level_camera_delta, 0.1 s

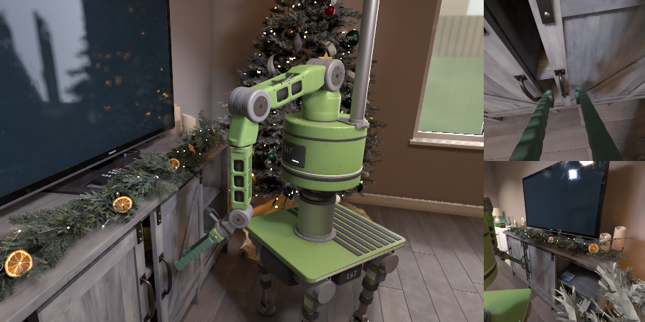R -212 774 1127, -68 71 18, 26 0 97, 60. Camera 838, 1 31 95, 100 -2 0

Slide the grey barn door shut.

R494506502500500500500
